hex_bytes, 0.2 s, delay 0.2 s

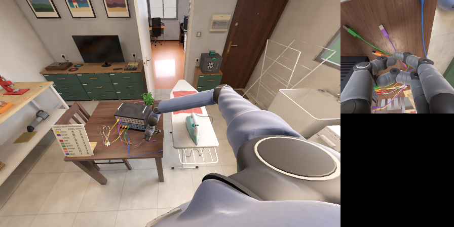R -206 889 617, -31 95 1, -22 -6 -97, 0, tips 0 -13 168, 15 -1 171, -15 -25 119. Base. Camera 1736, 0 69 72, 100 0 0

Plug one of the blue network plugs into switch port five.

A1D8758477669C98C4FFF800800800800800800800800800800800800
